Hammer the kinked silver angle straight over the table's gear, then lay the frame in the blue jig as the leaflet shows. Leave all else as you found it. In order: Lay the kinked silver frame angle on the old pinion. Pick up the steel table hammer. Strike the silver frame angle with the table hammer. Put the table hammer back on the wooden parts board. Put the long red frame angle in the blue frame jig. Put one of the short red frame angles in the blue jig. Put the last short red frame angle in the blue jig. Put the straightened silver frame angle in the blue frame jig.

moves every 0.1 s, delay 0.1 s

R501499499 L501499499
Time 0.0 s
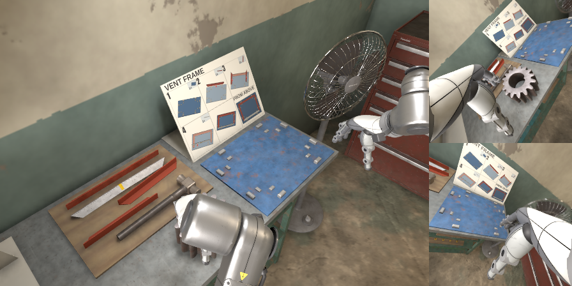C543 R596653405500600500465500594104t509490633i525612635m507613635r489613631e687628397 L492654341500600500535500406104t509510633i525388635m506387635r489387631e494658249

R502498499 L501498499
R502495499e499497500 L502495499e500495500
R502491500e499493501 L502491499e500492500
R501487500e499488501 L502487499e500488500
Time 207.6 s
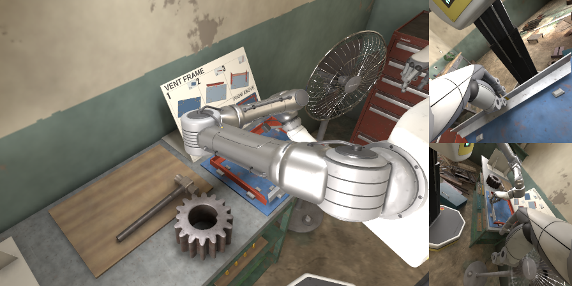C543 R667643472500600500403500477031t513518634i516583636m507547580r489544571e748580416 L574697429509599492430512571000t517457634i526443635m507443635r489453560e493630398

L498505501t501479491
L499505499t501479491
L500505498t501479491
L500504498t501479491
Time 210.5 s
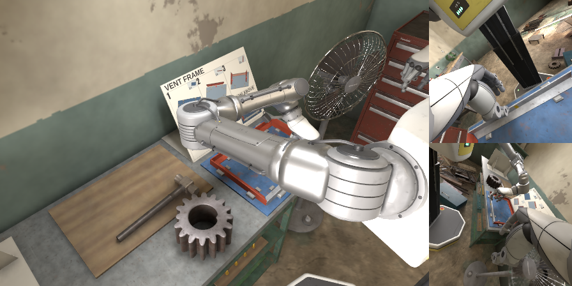C543 R667643472500600500403500477031t513518634i516583636m507547580r489544571e748580416 L574685430508599492429511570038t514476634i525422635m507422635r489456571e490623398

L486460497500486502500t498511500i500489500m499490500e480473485
L476456496501475504500t498509500i500491500m500491500e468465470
L468455494501468504500e464462459
L466456493501466504500e465461453
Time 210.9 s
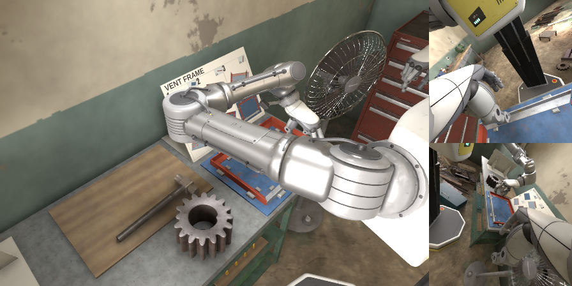C543 R667643472500600500403500477031t513518634i516583636m507547580r489544571e748580417 L566666429506600496413507549066t512490634i526408635m507408635r489456571e477607386

L465457494501465504500i500499500e470460450
L469460496502467504500
L481474497501479503500
L493490498500492501500
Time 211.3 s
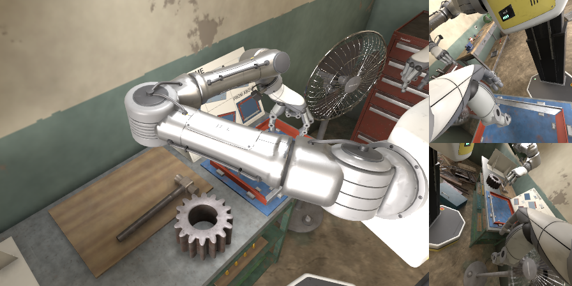C543 R667643472500600500403500477031t513518634i516583636m507547580r489544571e748580416 L554651428501600500400501508069t512492634i526407635m507407635r489456571e469594370

hold
hold
hold
hold
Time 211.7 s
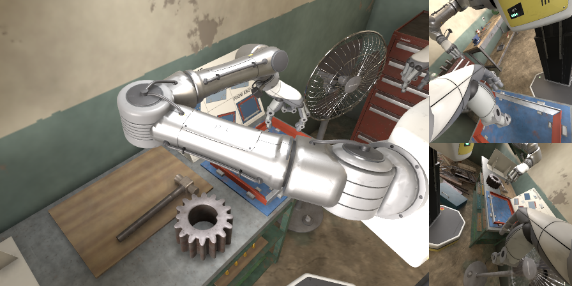C543 R667643472500600500403500477031t513518634i516583636m507547580r489544571e748580417 L552648428500600499400500500069t512492634i526407635m507407635r489456571e468592368

L499499496
hold
L499500498
hold
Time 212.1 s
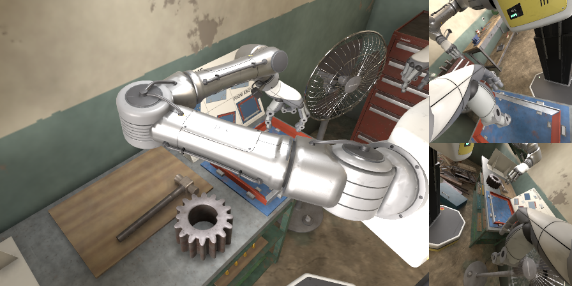C543 R667643472500600500403500477031t513518634i516583636m507547580r489544571e748580417 L552648427500600500400500501069t512492634i526407635m507407635r489456571e467592367

hold
hold
hold
hold
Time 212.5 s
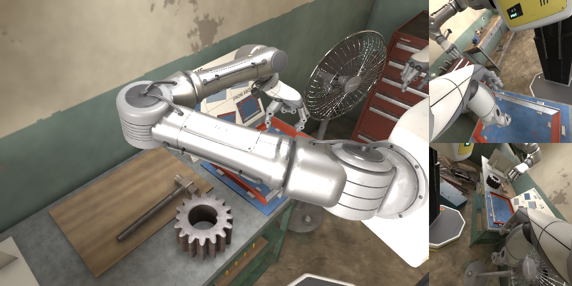C543 R667643472500600500403500477031t513518634i516583636m507547580r489544571e748580417 L552648427500600499400500501069t512492634i526407635m507407635r489456571e467592367

hold
hold
hold
hold
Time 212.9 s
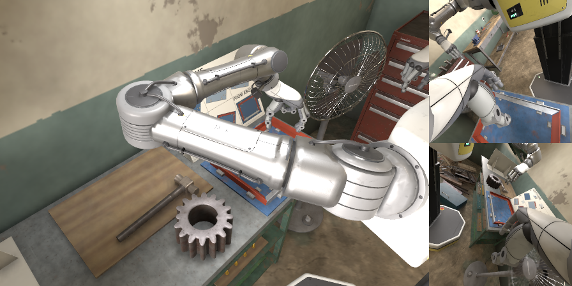C543 R667643472500600500403500477031t513518634i516583636m507547580r489544571e748580417 L552648427500600499400500501069t512492634i526407635m507407635r489456571e467592367

done
